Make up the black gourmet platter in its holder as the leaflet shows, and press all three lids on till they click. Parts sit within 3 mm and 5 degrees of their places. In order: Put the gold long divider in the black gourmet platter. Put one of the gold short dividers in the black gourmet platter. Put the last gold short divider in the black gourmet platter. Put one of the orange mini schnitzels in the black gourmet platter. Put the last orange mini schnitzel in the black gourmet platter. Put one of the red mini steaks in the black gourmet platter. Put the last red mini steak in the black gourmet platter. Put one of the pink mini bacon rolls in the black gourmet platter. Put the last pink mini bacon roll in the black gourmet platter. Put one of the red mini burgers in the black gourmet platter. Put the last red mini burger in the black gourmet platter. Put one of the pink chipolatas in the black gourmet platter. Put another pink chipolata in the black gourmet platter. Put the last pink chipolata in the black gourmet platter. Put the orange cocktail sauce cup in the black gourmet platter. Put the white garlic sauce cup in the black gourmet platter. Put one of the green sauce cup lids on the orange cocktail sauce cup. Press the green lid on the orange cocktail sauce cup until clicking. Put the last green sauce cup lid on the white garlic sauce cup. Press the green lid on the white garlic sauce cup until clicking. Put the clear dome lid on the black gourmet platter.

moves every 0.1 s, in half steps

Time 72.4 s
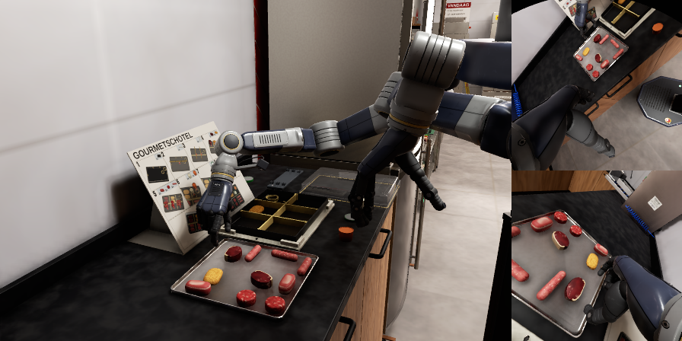C518 R474624485500600500471500404044t515507619i515587620m506544574r490540566l479539560e548576543 L556571404532593480579463452096t515512623i521394624m504394625r487393622l472396602e576537466

R474498408500490502500e452480430
R477498420500492502500
R482498435500494502500
R490498455500496502500
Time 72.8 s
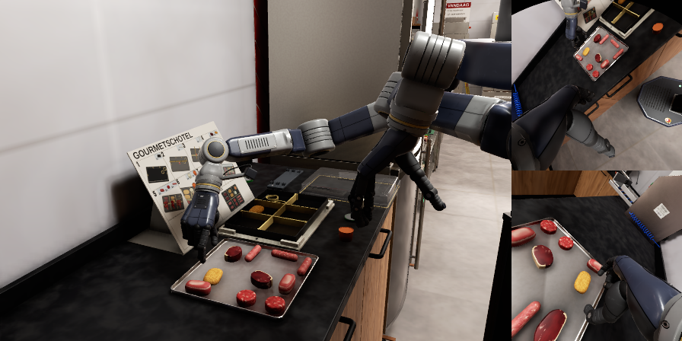C518 R469624469500600500476500403044t515507619i515587620m506544574r490540566l479539560e540572528 L556571404532593480579463452096t515512623i521394624m504394625r487393622l472396602e576537466

R496498472500496500500
R499498488
hold
R502498500
hold
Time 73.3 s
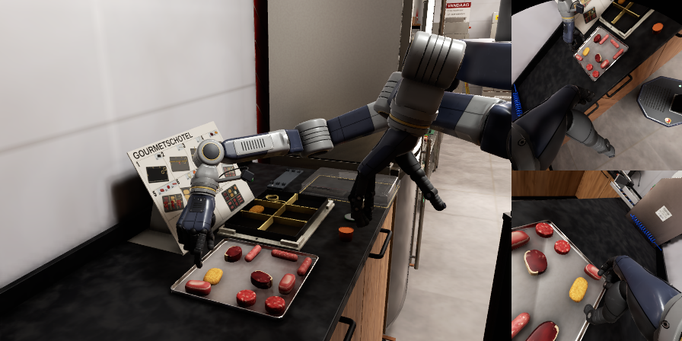C518 R467624464500600500479501402044t515507619i515587620m506544574r490540566l479539560e538571525 L556571404532593481579463452096t515512623i521394624m504394625r487393622l472396602e576537466

hold
R514512497500504502500
R523526492500508502500
R521532492
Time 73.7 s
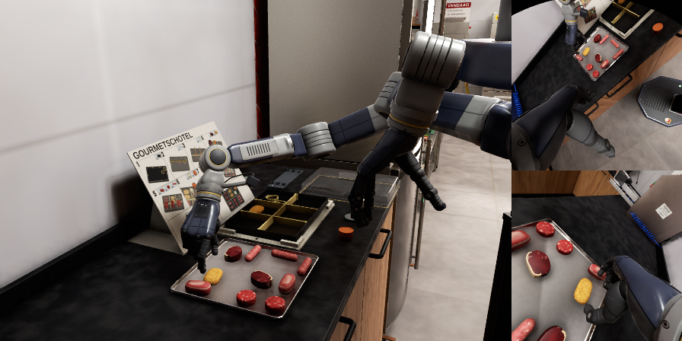C518 R470627463500600501476500403044t515507619i515587620m506544574r490540566l479539560e540574527 L556571403532593481579463452096t515512623i521394624m504394625r487393622l472396602e576537466

R516534497500504500500
R510534497
R504532498e503506494
R502522498
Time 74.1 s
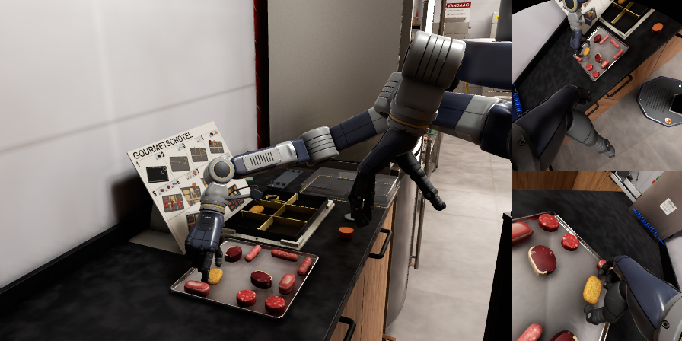C518 R471634462500600500474500403044t515507619i515587620m506544574r490540566l479539560e542577527 L556571404532593481579463452096t515512623i521394624m504394625r487393622l472396602e576537466

R502514500
hold
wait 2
Ri500500501
hold
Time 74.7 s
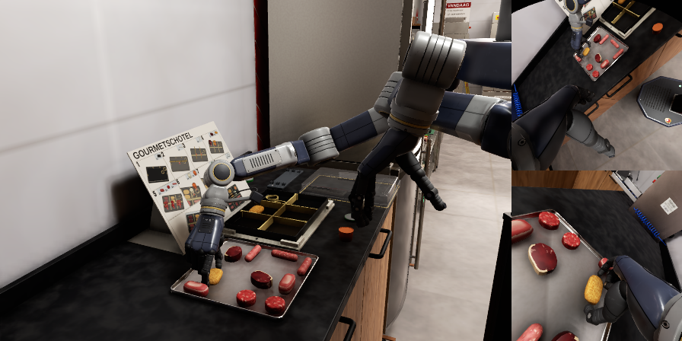C518 R471636462500600500474500403044t515507619i515586620m506544574r490540566l479539560e542578526 L556571404532593481579463452096t515512623i521394624m504394625r487393622l472396602e576537466

hold
R502508500t500505494i500495493
R502514500500500500500t500506492
R504516498t500505492i500496492
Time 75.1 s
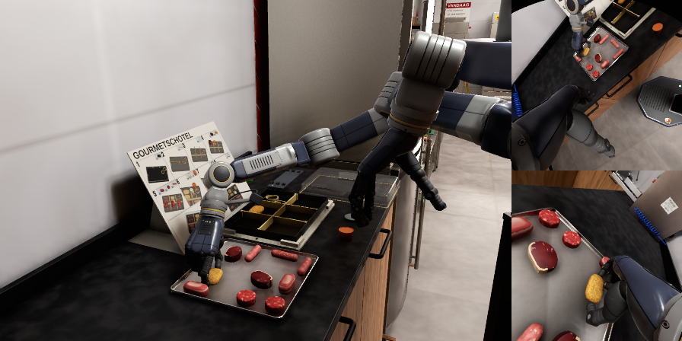C518 R471637462499600500474500403036t515512612i515581614m506544574r490540566l479539560e542578526 L556571404532593480579463452096t515512623i521394624m504394625r487393622l472396602e576537466

R504512498t501505493i501497493
R504510500t501505495i501496495
R504508500t500501502i500499501
Rt500502503i500496502m500500498r500500498l500500498
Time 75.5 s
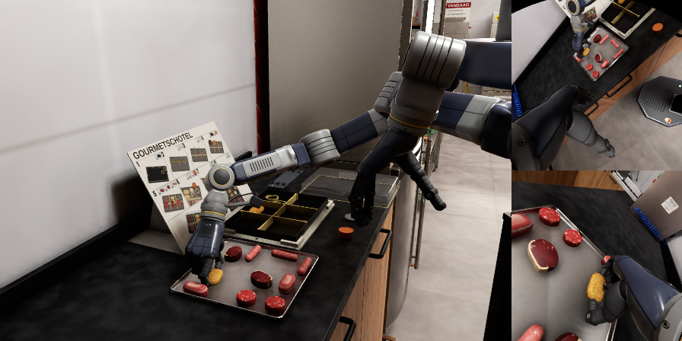C518 R471639462499600500474499403033t515515609i515581609m506544574r490540566l479539560e542579525 L556571404532593481579463452096t515512623i521394624m504394625r487393622l472396602e576537466

Ri500495502m500500497r500500497l501500497
R504496500t500503499i501494498m500500497r500500497
R502482502m500500497r500500497l501501497
R502460502t500504499m500500497r500500497
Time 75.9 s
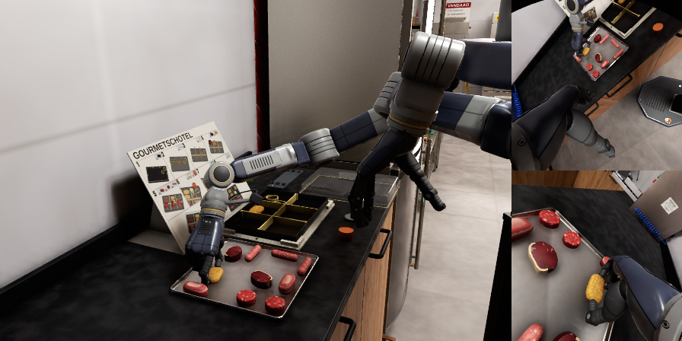C518 R471637462500600500474500403032t515514609i516578609m506544570r490540562l479539556e542578526 L556571403532593481579463452096t515512623i521394624m504394625r487393622l472396602e576537466

R506440503500498500500
R516436519500494500500t500505499i500497499m500500497r500500497l500500498 L506498499
R526442540500490500500e508482543
R536466563500490500500m500500497r500501498l500501498e521494556
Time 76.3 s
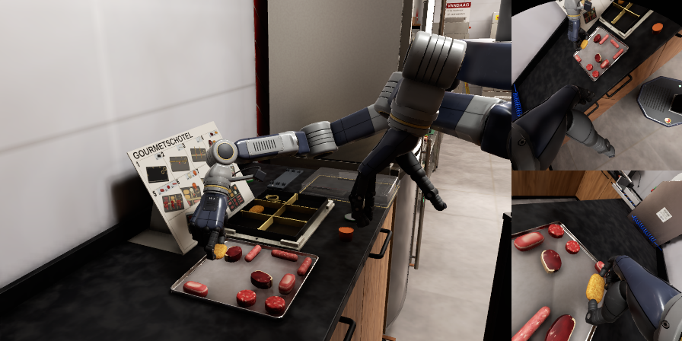C518 R475623469499600500479500402032t515515609i516578609m506544566r490540559l479540553e543575533 L556571403532593481579463452096t515512623i521394624m504394625r487393622l472396602e576537466

R543488579500490500500e535508561
R548498586500490500500e543514560
R552500590500490498500t501504499m500501499r499501499e547514558
R552500590500490498500
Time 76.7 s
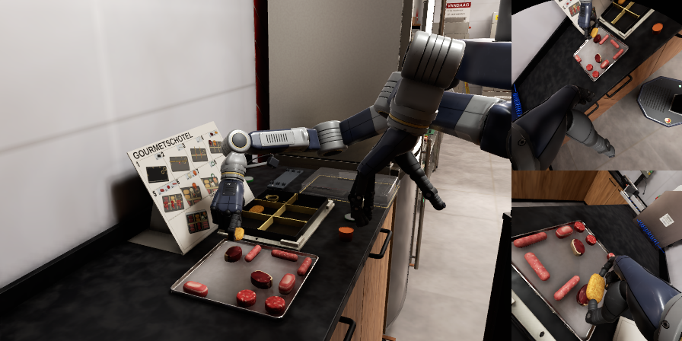C518 R485623489499600500486500401032t515515609i516578609m506545564r490541558l479541552e553577548 L556571404532593481579463452096t515512623i521394624m504394625r487393622l472396602e576537466

R552498590500488498500
R552498590500488498500
R550500590502490500500e550502542
R550500590502490500500e550498540
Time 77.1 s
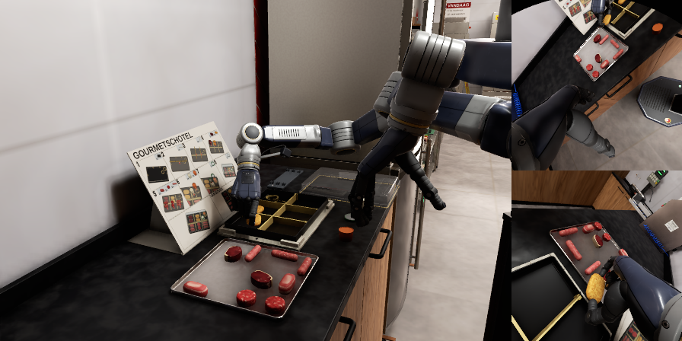C518 R497623509499600500494500400032t516515609i516578609m506545564r490542558l479541552e566580558 L556571404532593481579463452096t515512623i521394624m504394625r487393622l472396602e576537466

R552498590500490498500e547500534
R549498584500490498500e545500528
R543500577502490498500e538496523
R535510561502490500500e527498516
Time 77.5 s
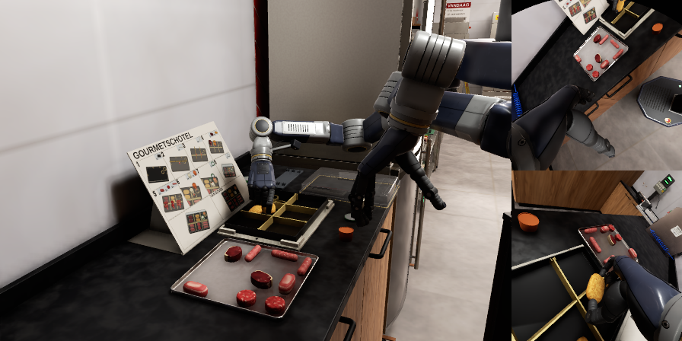C518 R507623528499600500502500400032t516515609i516578609m506545564r490542558l479541552e576580565 L556571404532593480579463452096t515512623i521394624m504394625r487393622l472396602e576537466

R528520546500492500500
R516526527
R507526509502498498500
R504520500
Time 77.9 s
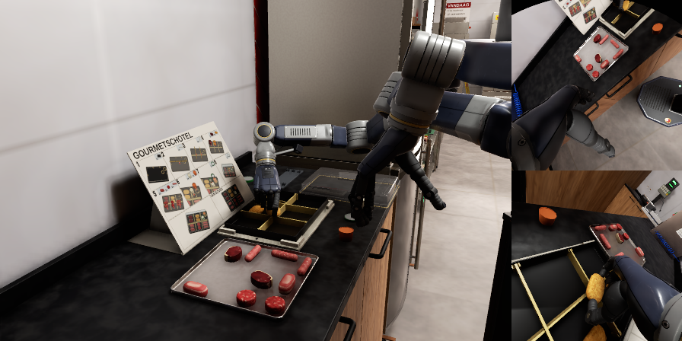C518 R510629533500600500505500400032t516515609i516578609m506545564r490542558l479541552e580582565 L556571404532593480579463452096t515512623i521394624m504394625r487393622l472396602e576537466

R502512498500498500500
R502506498
R502502498
hold
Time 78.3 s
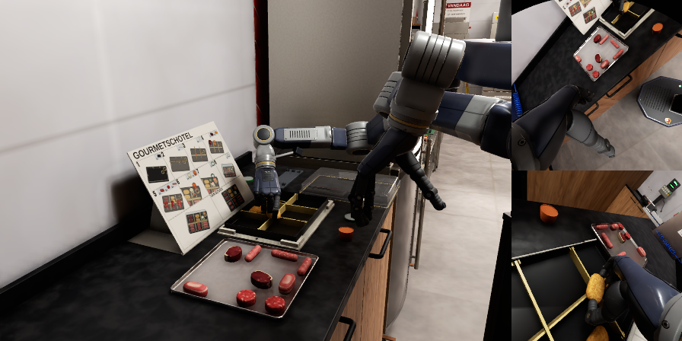C518 R510631533500600500506500400032t516515609i516578609m506545564r490542558l479541552e580582565 L556571404532593481579463452096t515512623i521394624m504394625r487393622l472396602e576537466

hold
hold
hold
hold
Rt500502500i500498500
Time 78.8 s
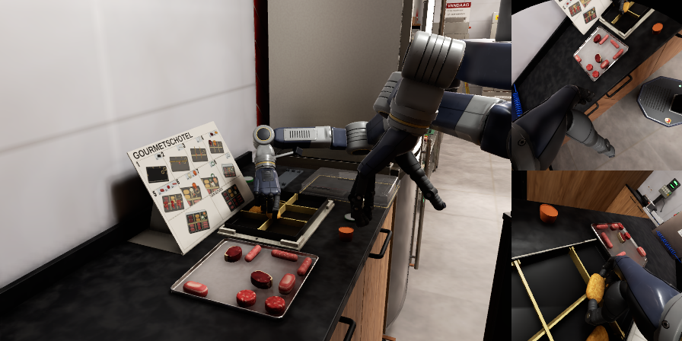C518 R509631533500600500506500400032t516515609i516578609m506545564r490542558l479541552e580582565 L556571404532593480579463452096t515512623i521394624m504394625r487393622l472396602e576537466

Rt499500500i500499500
Rt500498502i500502502
Rt500498504i500503505
Rt500498503
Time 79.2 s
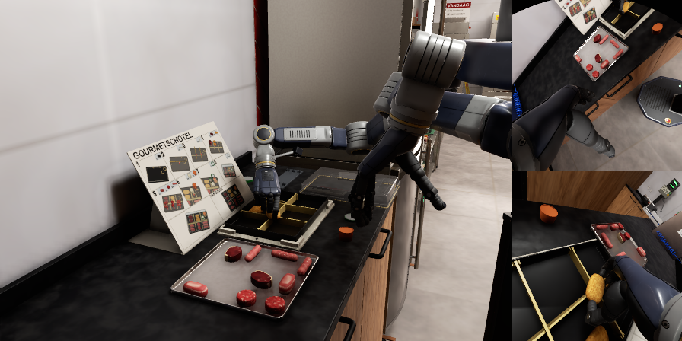C518 R509631533500600500506500400036t515513611i515582613m506545564r490542558l479541552e580582565 L556571404532593480579463452096t515512623i521394624m504394625r487393622l472396602e576537466

Rt499499502
R502496498t499499502
R502490498t499499502
R502486498i499499500
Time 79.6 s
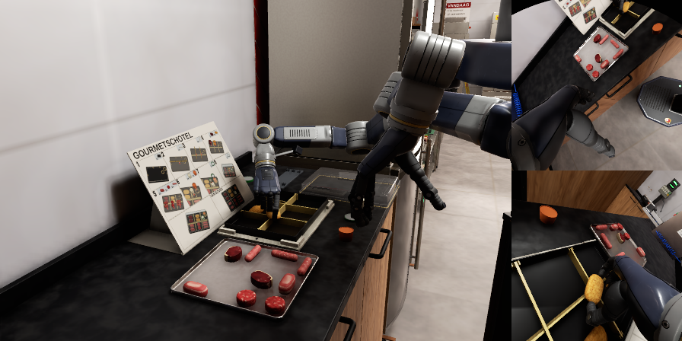C518 R509630533500600500506500400038t514511614i515582614m506545564r490542558l479541552e580582565 L556571404532593480579463452096t515512623i521394624m504394625r487393622l472396602e576537466

R504488498t501500500i499500500m500499503r500500502l500500502
R504490498i500501500m500499506r500500504l501498503
Rm500499507r500499503l501497503
Rm500500506r500500502l501498503
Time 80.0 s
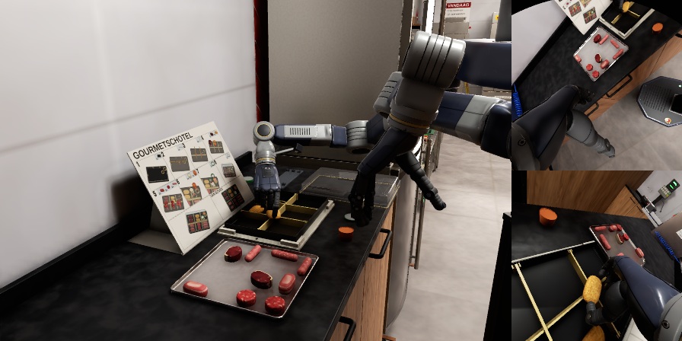C518 R509628533500600500506500400037t515511614i515582614m506543571r490541561l479539556e580582565 L556571404532593480579463452096t515512623i521394624m504394625r487393622l472396602e576537466

Rm500500504r500500502l500500502
Rr500500502l500500502
Rt500499500i500501501
Rt501495505i499506506
Rt501487510i499515510r500500501
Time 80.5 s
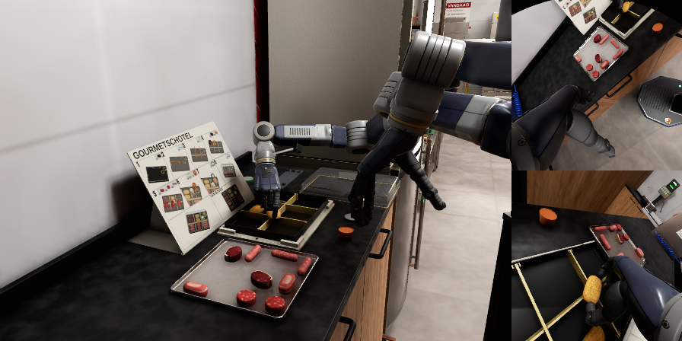C518 R509628533500600500506500400040t515510615i515585617m506544574r490541563l479538558e580582565 L556571404532593480579463452096t515512623i521394624m504394625r487393622l472396602e576537466

Rt499482509i500519508r500500502l500500501
Rt500483504i501514503m500500501
Rt501491500r500500502l500501501
Rt500496499
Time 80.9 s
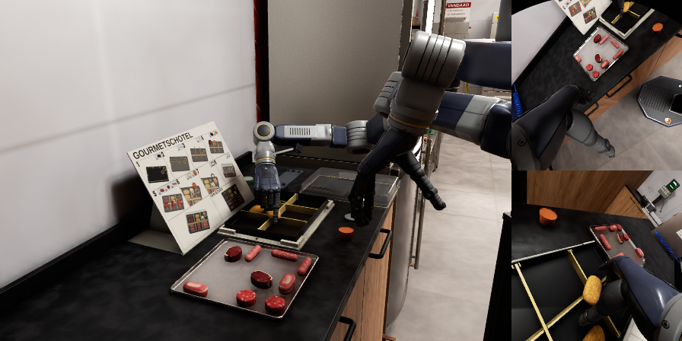C518 R509628533500600500506500400070t516490624i515605624m506544574r490541565l478538559e580582565 L556571404532593480579463452096t515512623i521394624m504394625r487393622l472396602e576537466

Ri500501500
hold
hold
hold
hold
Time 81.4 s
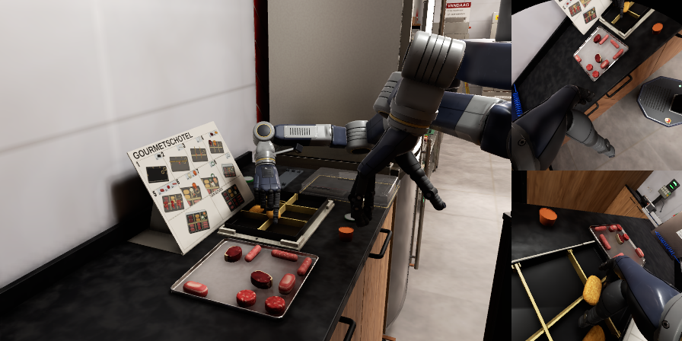C518 R509628533500600500506500400072t515488623i515605624m506544575r490541566l478539559e580582565 L556571404532593480579463452096t515512623i521394624m504394625r487393622l472396602e576537466

hold
R504500500500498500500t500513501i500487501
R504500502498496500500t500508502i500491502
R504500500498496500500t500510502i500491502m500500498r500500498l501500499
R504500500t500505500i500495500m500500499r500499500l501500500
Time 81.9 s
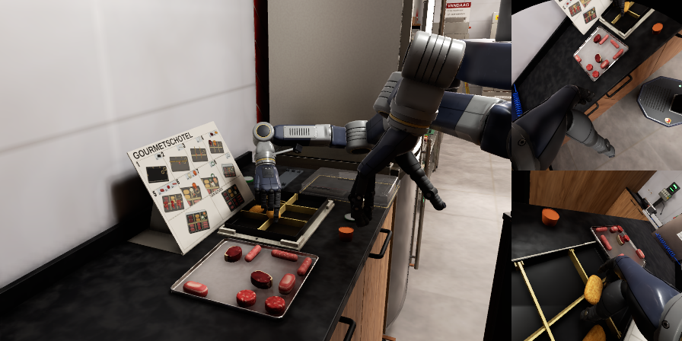C518 R510628533500600499508499400057t515497625i515595626m506544574r490541566l478539559e579582565 L556571404532593480579463452096t515512623i521394624m504394625r487393622l472396602e576537466

R504500500500498500500t500502499i500497499m500500501
Rt500501499i500499499m500500501l500500501
Rt499503500i500498500
Rt499505501i500494501m500500499r500500499
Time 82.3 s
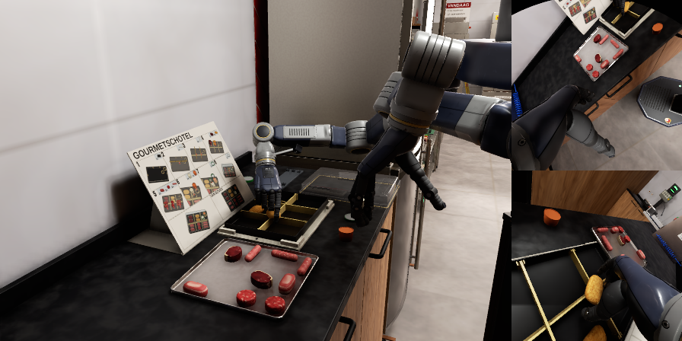C518 R510629533500600499509499400051t515501624i515591625m506544574r490540566l479539559e579582565 L556571404532593480579463452096t515512623i521394624m504394625r487393622l472396602e576537466

Rt500504500i500495500m500500499r500501500
R502498498t500503500i500496500m500500501
Ri500497500m500500501
Rt500503500i500496500
Ri500496500
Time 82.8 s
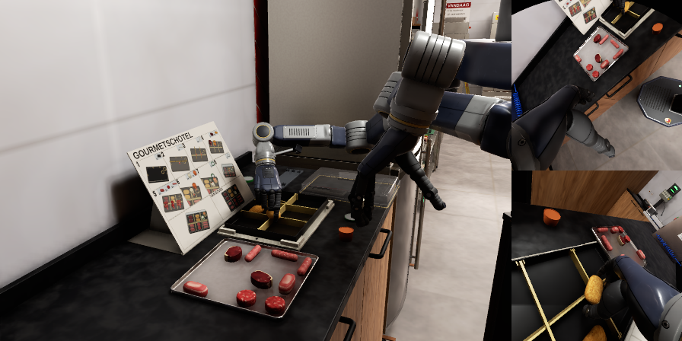C518 R510629533500600499509499400042t515507625i515584626m506544575r490541566l479539560e579582565 L556571404532593480579463452096t515512623i521394624m504394625r487393622l472396602e576537466

Rt500503500i500496500
Rt500503500i500496500
Rt500503500i500495500
Rt500499500i500499500
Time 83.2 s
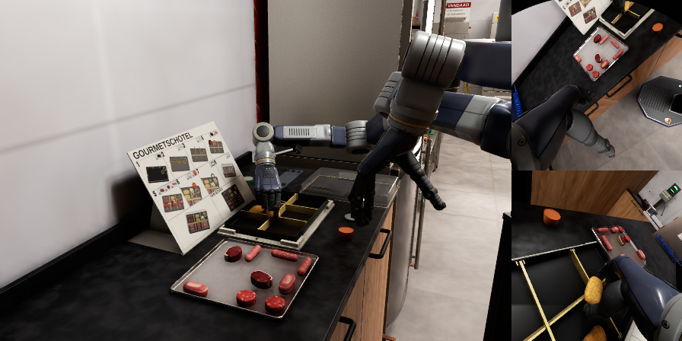C518 R510629533500600499509499400038t515509625i515580626m506544575r490541566l479539560e579582565 L556571404532593480579463452096t515512623i521394624m504394625r487393622l472396602e576537466

Rt500504500i500495500m500500498r500500499l500500499
R502496498t501508500i501492499m500500497r500500497l501500497
R502488498500506500500m500500497
R502478502500512500500t501510499i501491499m500500497r500500497l501501497
R501476516500524500500t500510499m500500497r500500497e519494512
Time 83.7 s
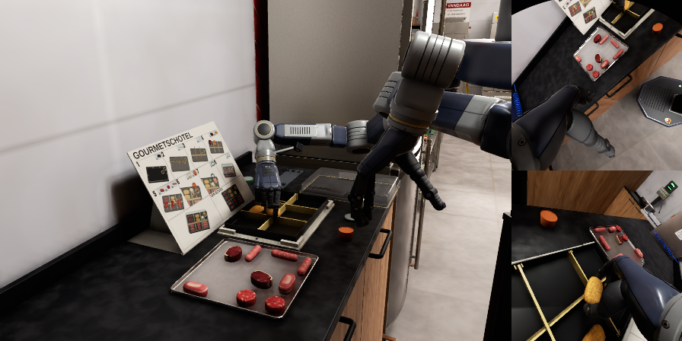C518 R510626533500600499505499400036t515510625i516578625m506544571r490540563l479540557e580581566 L556571404532593480579463452096t515512623i521394624m504394625r487393622l472396602e576537466

R499480530500536500500m500500497l500500498e529496514
R496488543500542500500m500500497r500500497l500500498e533502509
R494496549500544500500e535506507
R496504543500540502500t501508500m500500497r500501497l500501498
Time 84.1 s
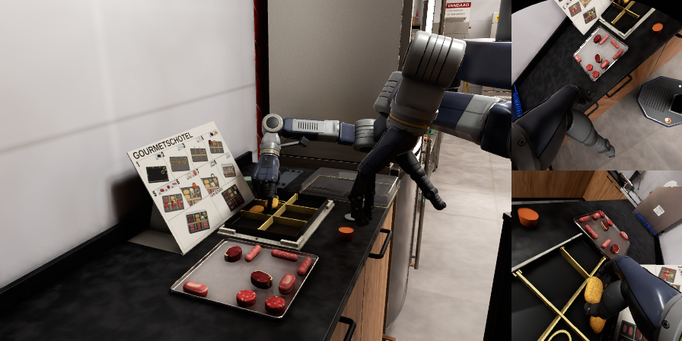C518 R509624543500600499474499403035t515511624i515578626m506544567r490540560l479540554e588582568 L556571404532593480579463452096t515512623i521394624m504394625r487393622l472396602e576537466

R498508528500534502500
R499510514500524500500m500500497r500501498l500501498
R500510504500514500500
R502506498
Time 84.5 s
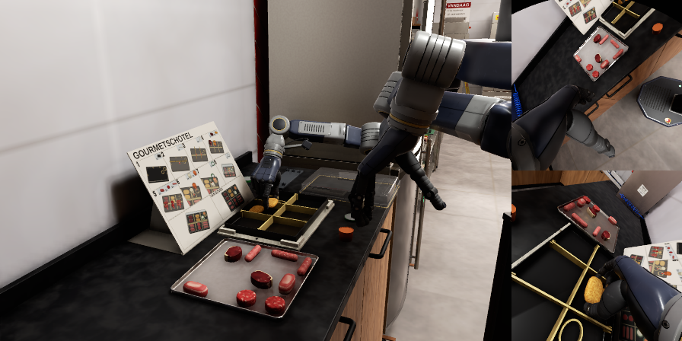C518 R508626547499600498456498410035t515511625i515578626m506544564r490541557l478541552e592585568 L556571404532593480579463452096t515512623i521394624m504394625r487393622l472396602e575537466

R502502498502502502500m500501499r499501499l500501499
hold
R504498498500500500500
R504496498
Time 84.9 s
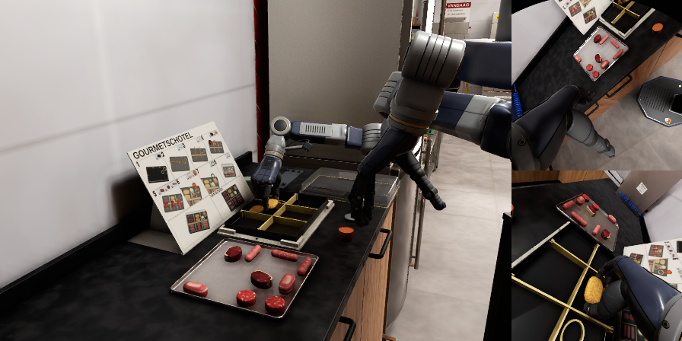C518 R508627547499600499455498411036t515511625i515578626m506545563r490542556l478542551e593585567 L556571404532593480579463452096t515512623i521394624m504394625r487393622l472396602e576537466

hold
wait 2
R502504496500504500500
R501510494500506500500
R501516494
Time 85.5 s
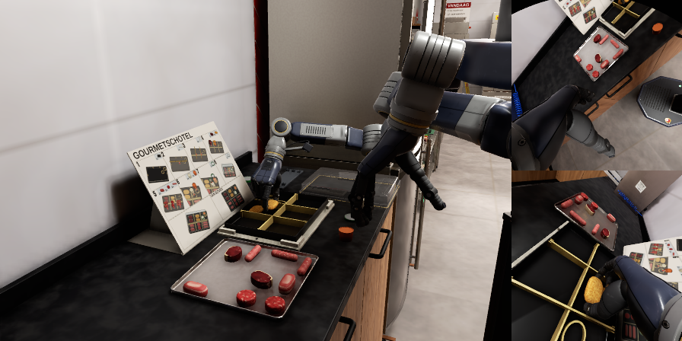C518 R508628547499600499453498412036t515511625i515578626m506545563r490542556l478542551e593586567 L556571404532593480579463452096t515512623i521394624m504394625r487393622l472396602e576537466

R502520496
R502520498
R502514498
R502508498
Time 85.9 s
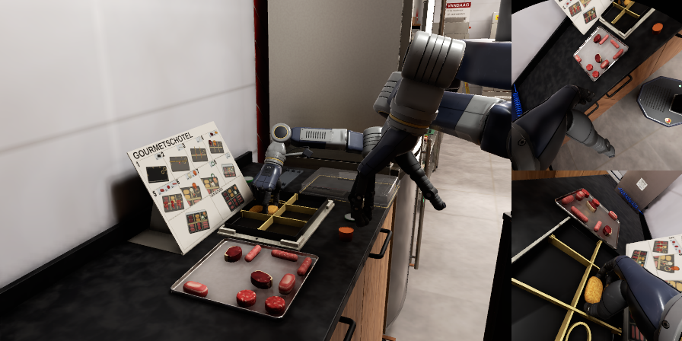C518 R508632546499600499453498412036t515511625i515578626m506545563r490542556l478542551e594588566 L556571404532593480579463452096t515512623i521394624m504394625r487393622l472396602e576537466

hold
hold
hold
Rt501506499i500494499
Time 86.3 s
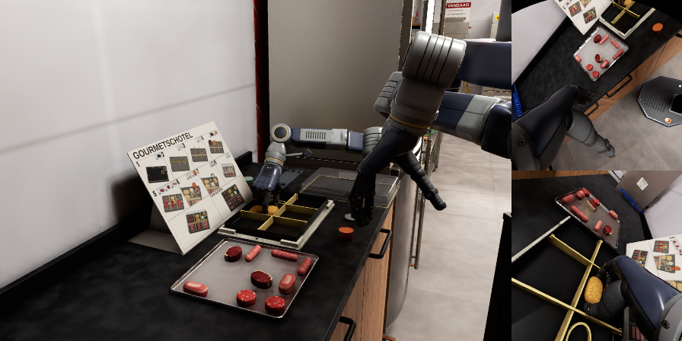C518 R508633546499600499453499412036t515511625i515578626m506545563r490542556l478542551e593588566 L556571404532593481579463452096t515512623i521394624m504394625r487393622l472396602e576537466

Rt500502500i500498500
Rt500499500i500501500
Rt500498500i501502500
Rt500497500i501503500
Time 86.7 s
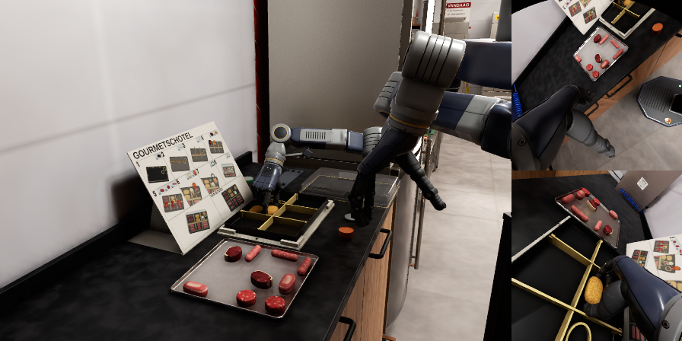C518 R508633546499600499453499412038t515509624i516579626m506545563r490542556l478542551e593588566 L556571404532593480579463452096t515512623i521394624m504394625r487393622l472396602e576537466

Ri500502500
Ri500502500
Rt500497500i500502500
R504498498i500503500
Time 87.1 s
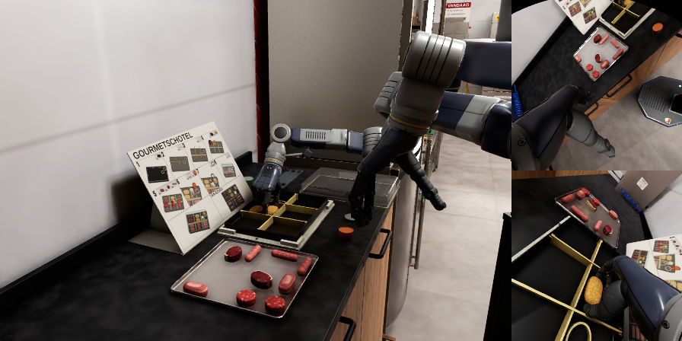C518 R508633546499600499453499412039t515508624i516580626m506545563r490542556l478542551e593588566 L556571404532593480579463452096t515512623i521394624m504394625r487393622l472396602e576537466

R504488498
R502476498t500497501e499486508
R502462496t500498500
R499456490t500503500i500502500m500499505r500500503l501498502
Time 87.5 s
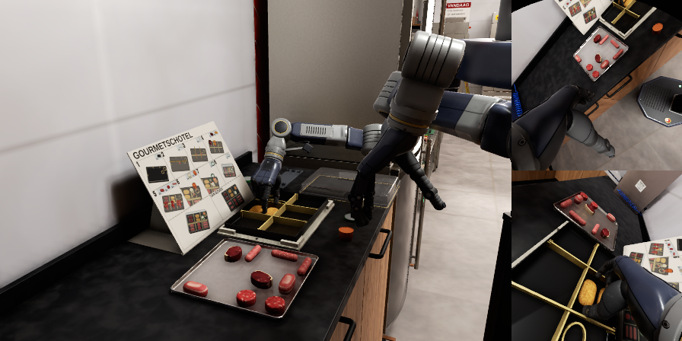C518 R508627546499600499453498412043t515506625i516583626m506545563r490542556l478542551e593585567 L556571404532593481579463452096t515512623i521394624m504394625r487393622l472396602e576537466

R490468473500498500500m500498507r500499504l500499503
R478486450500496500500t500503500m500499507r500498507l500499504
R466494427502496500500m500500506l500499503
R458498411502496500500r500499505l501498504e445494487
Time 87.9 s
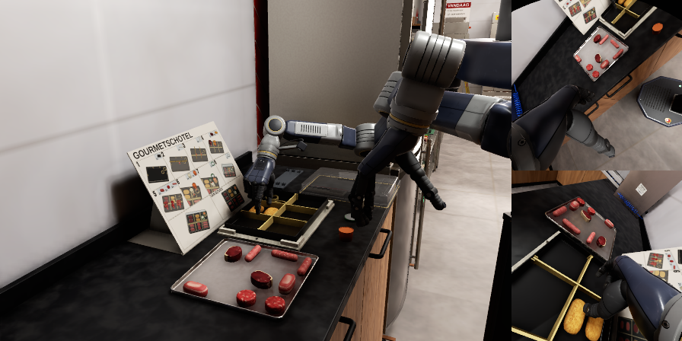C518 R501624533499600499455499411040t515509625i516584626m506543572r490540563l478540556e587584566 L556571404532593480579463452096t515512623i521394624m504394625r487393622l472396602e576537466

R456498405500494500500r500500502l501499504e438490483
R455498403500494500500m500500501r500500502l501499503e434492476
R455498403500494500500e431492470
R455496403500494502500l500500501e431490464
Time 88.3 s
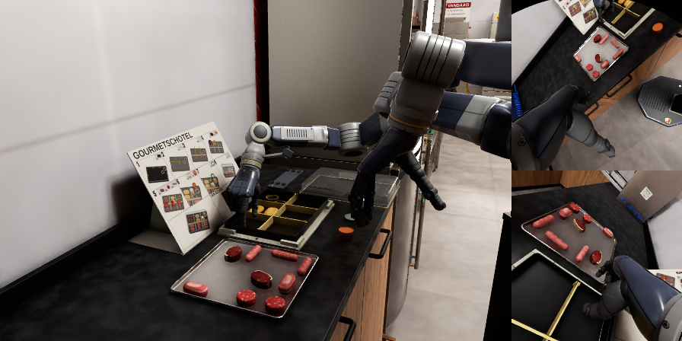C518 R491624512500600499460500408040t515509625i516584626m506543574r490540566l479539559e573582561 L556571404532593480579463452096t515512623i521394624m504394625r487393622l472396602e576537466

R455496403500494502500e432488460
R458498407500494500500e434486456
R463498419500496500500
R470498434500496502500
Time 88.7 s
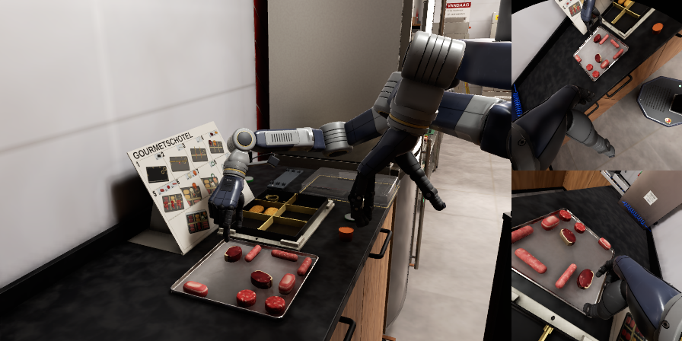C518 R481624494501600500464500407040t515509625i516584626m506543574r490540566l478539560e558579552 L556571404532593480579463452096t515512623i521394624m504394625r487393622l472396602e576537466

R480498454
R487498471
R497498484
hold
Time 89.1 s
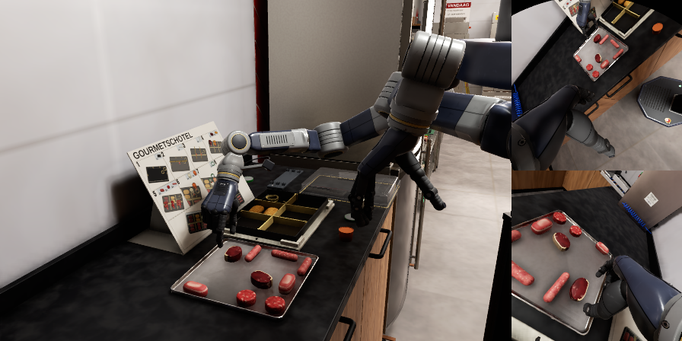C518 R478624488500600500464500407040t515509625i516584626m506543574r490540566l478539560e554578547 L556571404532593480579463452096t515512623i521394624m504394625r487393622l472396602e576537466

hold
R502498500
hold
R502498498
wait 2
R514512495502498500500t500498500i500502500
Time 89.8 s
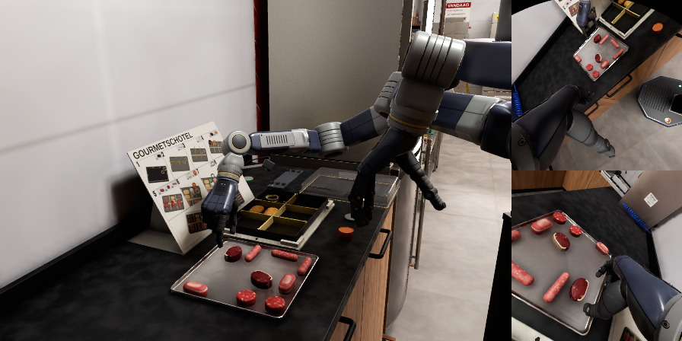C518 R478624488500600500464500407040t515509625i516584626m506543574r490540566l478539560e554578547 L556571404532593480579463452096t515512623i521394624m504394625r487393622l472396602e576537466

R521528490502496500500
R523534490500496500500
R519534492500496500500
R512530495e504508498
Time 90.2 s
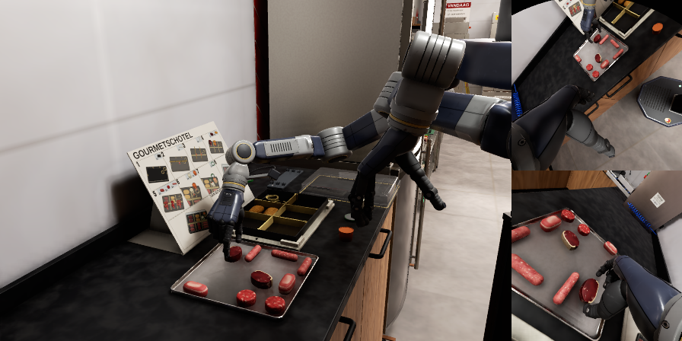C518 R482630487500600500467500406042t515508625i516586626m506543574r490540566l478539560e556583547 L556571404532593480579463452096t515512623i521394624m504394625r487393622l472396602e576537466

R506524497
R502512500
hold
hold
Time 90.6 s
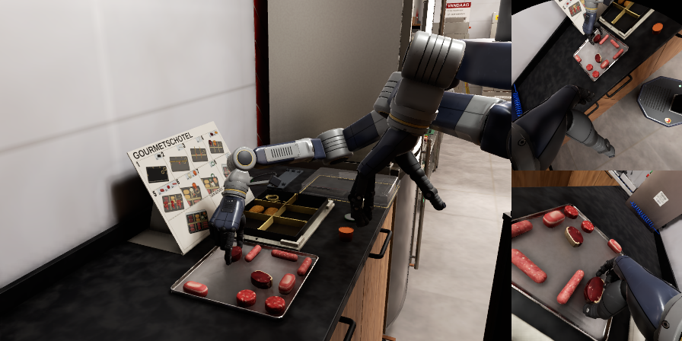C518 R483634486500600500467500406042t515508625i516586626m506543574r490540566l478539560e557583547 L556571404532593480579463452096t515512623i521394624m504394625r487393622l472396602e576537466

hold
Rt500504500i500496500
hold
Rt500504500i500496500
Rt500503500i499495500
Rt500503500
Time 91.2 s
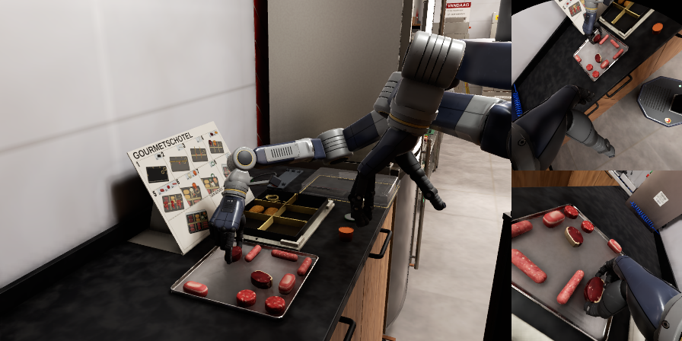C518 R483634486500600500467500406035t515512625i515581626m506543574r490540566l478539560e557583547 L556571404532593480579463452096t515512623i521394624m504394625r487393622l472396602e576537466

Rt500503500i500495500
Rt500501500i500498500
Rt500504499i500495499m500500498r500501498l501500498
R502492498m500500497r500500497
R502482498t501506499i501494499m500500497l501500497
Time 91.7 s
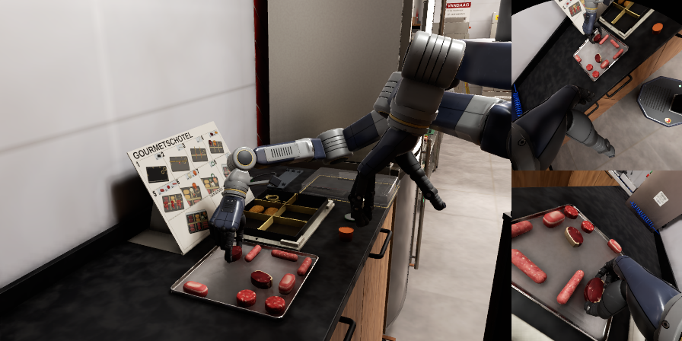C518 R483634486500600500467500406033t515513624i515578625m506543572r490540564l479539558e557583547 L556571404532593480579463452096t515512623i521394624m504394625r487393622l472396602e576537466

R502470498t500506500m500500497r500500497
R504460500m500500497l500501498
R505462508r500501498l500501498
R504474522500504500500
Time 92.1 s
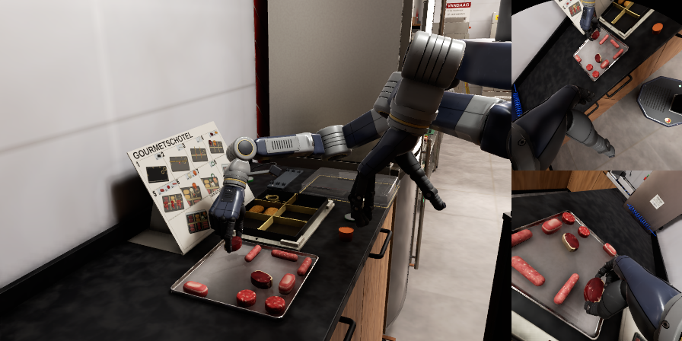C518 R483627487500600500467500406032t515513624i515577625m506543568r490540562l479540555e556581549 L556571404532593481579463452096t515512623i521394624m504394625r487393622l472396602e576537466

R506486544500506500500
R508494570500506500500i500495500m500501499r500501499e527496530
R509498584500508500500e531496533
R510498591500508500500e533500531
